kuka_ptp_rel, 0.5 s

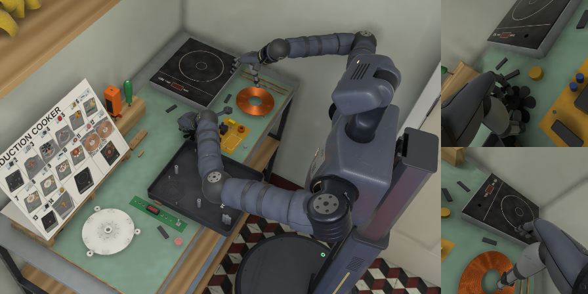R joints -21 81 16 124 49 -68 57, 449 -429 964, 0 0 -100, 94 -34 0, 96, tips 15 -12 123, 21 106 124, 4 106 125, -13 107 122, -28 104 102. L joints 68 -7 -92 60 46 -49 43, 572 -192 840, 1 -2 -100, -79 62 -2, 19, tips 17 -23 106, 17 -71 108, 7 -43 68, -10 -41 59, -21 -39 54. Torso joints 714. Base. Camera 222 911 2253, 13 -60 -79, -95 -31 8

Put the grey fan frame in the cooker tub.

R: PTP_REL {A1 0.09, A2 0.15, A3 -0.10, A4 0.01, A5 0.07, A6 0.01, A7 0.10}
L: PTP_REL {A1 4.16, A2 8.31, A3 3.32, A4 12.19, A5 -0.37, A6 -8.55, A7 5.90}
L: GRIP(17.0)
L: SET_thumb({thumb_x 0.0, thumb_y -2.6, thumb_z -0.5})
L: SET_index({index_x 0.0, index_y 2.4, index_z -1.3})
L: SET_middle({middle_x 0.0, middle_y -1.0, middle_z 3.2})
L: SET_ring({ring_x 0.1, ring_y -0.5, ring_z 4.6})
L: SET_little({little_x 0.1, little_y 0.2, little_z 3.6})
